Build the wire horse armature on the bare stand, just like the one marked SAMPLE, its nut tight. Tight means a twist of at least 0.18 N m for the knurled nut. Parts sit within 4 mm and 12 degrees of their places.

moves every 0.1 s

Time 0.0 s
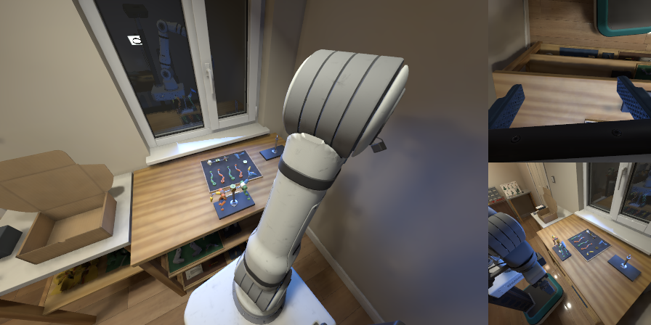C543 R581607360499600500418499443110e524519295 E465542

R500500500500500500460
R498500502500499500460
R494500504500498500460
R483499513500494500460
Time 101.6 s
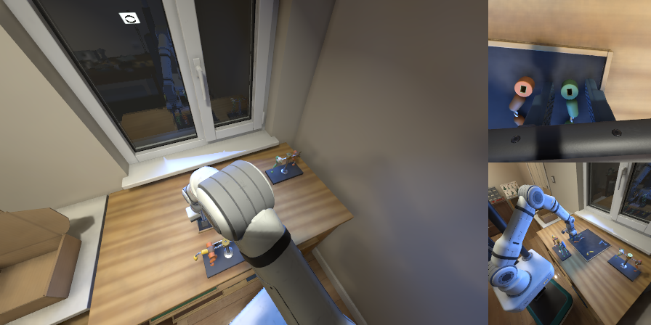C548 R453683329500600499413499450036e494556283 E552547

R500500500
hold
hold
hold
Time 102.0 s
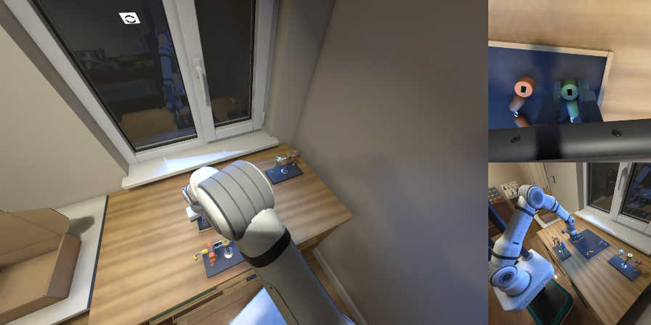C548 R453684329500600499413499450019e494556283 E552547

hold
hold
R500498500
R500496500
R502486501500502500500
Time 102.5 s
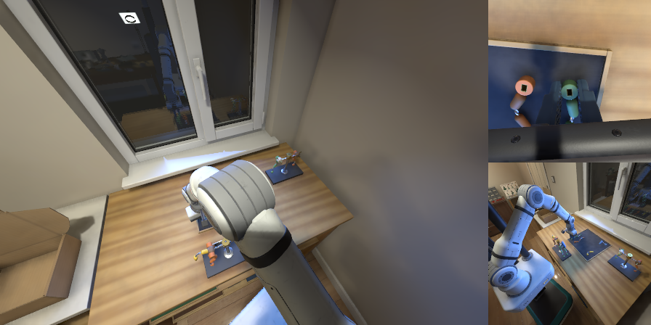C548 R453682329500600499413499451018e495556283 E552547

R506471503498506502500
R516461507494515506500
R529460513488528510500
R538465517483535515500
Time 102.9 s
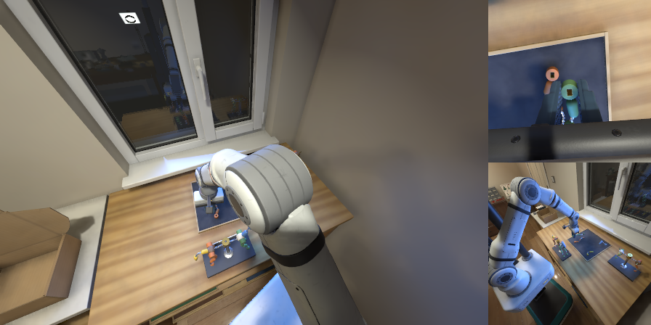C548 R462666333486598489403484480018e505547282 E552547

R541471517481536518500
R541474517481536520500
R541476517482535522500
R542479516484534524500
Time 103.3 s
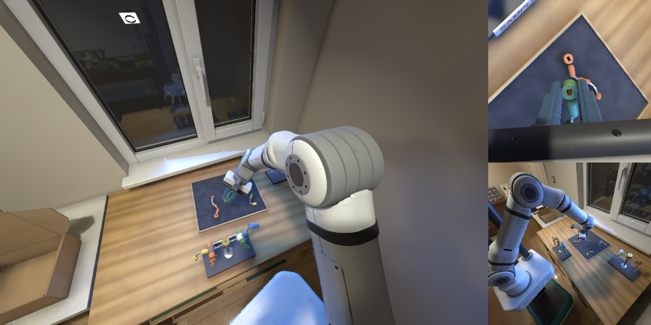C548 R480655340448583481418457539018e526542288 E552547

R543481517486534526500
R544483518488534527500
R545487518490534528500
R546490518491535528500
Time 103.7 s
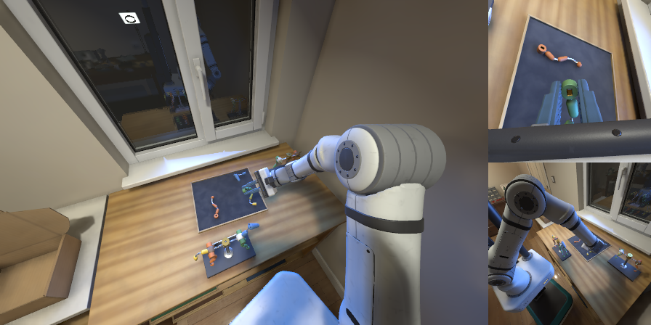C548 R500648348415552506471444577018e547542291 E552547

R547494518492536527500
R547498520492537526500
R548501522492538525500
R550504525492538525500
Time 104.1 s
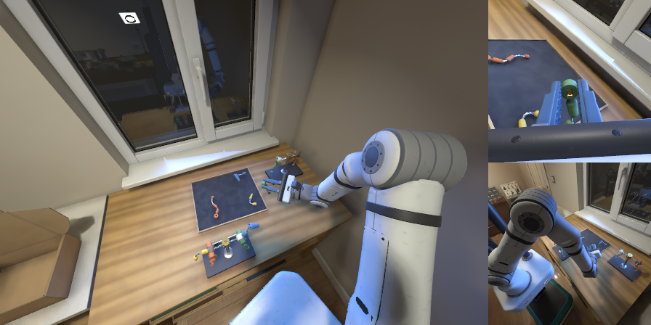C548 R521647358416521551538455581018e562548295 E552547

R552507528492537525500
R552509533492536525500
R551509537493535525500
R541507540495530522500
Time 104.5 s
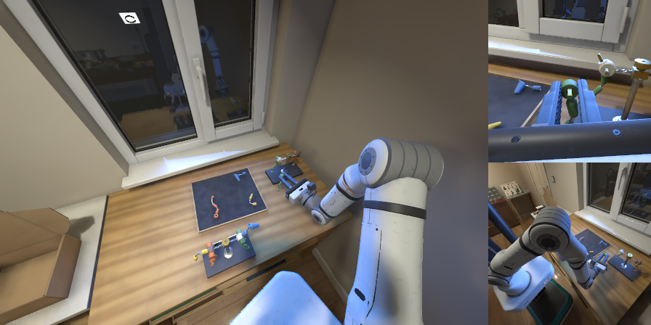C548 R544651372449502586585487551018e569558302 E552547

R524505543497521516500
R509502536499511510500
R499500521500504504500
R496500509500501501500
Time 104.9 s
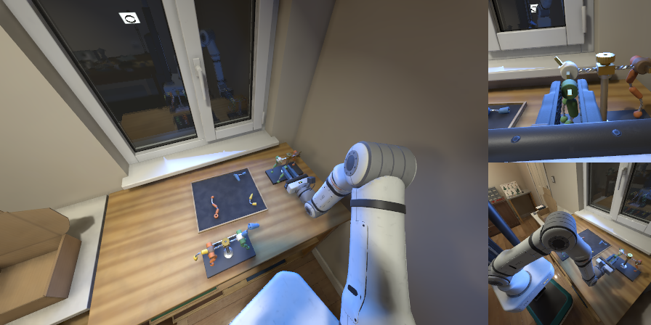C548 R549652385462498593593499538018e566564306 E552547

R496499503
hold
hold
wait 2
R500500501
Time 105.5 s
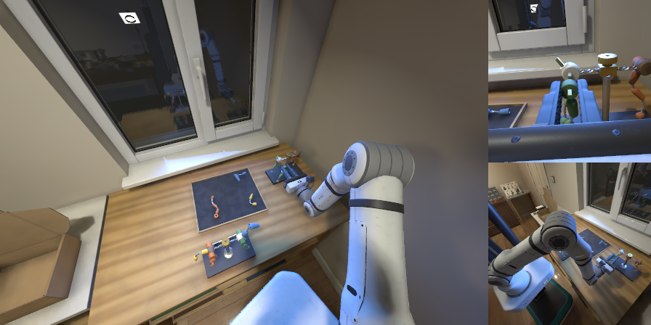C548 R548651385462498593593499538018e566564306 E552547

R499500502
R498500504
R498499504
R498499504
